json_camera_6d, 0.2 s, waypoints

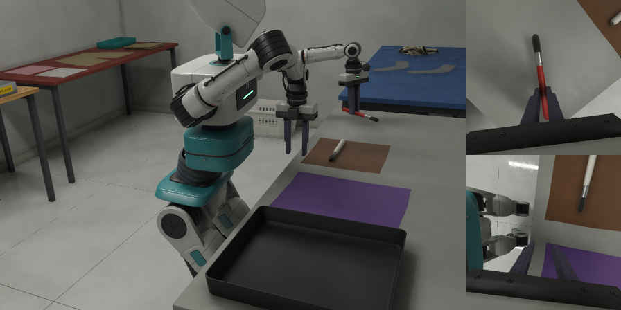R 213 -14 1566, 4 92 38, 91 12 -40, 44. L 519 -188 2001, 10 94 32, -85 24 -47, 15. Base. Camera 661, -4 -92 -38
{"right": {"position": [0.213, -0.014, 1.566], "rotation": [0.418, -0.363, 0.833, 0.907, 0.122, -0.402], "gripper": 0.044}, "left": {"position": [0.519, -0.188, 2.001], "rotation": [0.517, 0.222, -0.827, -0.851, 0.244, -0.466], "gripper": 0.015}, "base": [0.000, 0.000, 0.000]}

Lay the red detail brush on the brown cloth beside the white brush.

{"right": {"position": [0.212, -0.016, 1.570], "rotation": [0.417, -0.364, 0.833, 0.908, 0.121, -0.402], "gripper": 0.044}, "left": {"position": [0.494, -0.170, 1.961], "rotation": [0.378, 0.250, -0.891, -0.922, 0.185, -0.339], "gripper": 0.000}, "base": [0.000, 0.000, 0.000]}
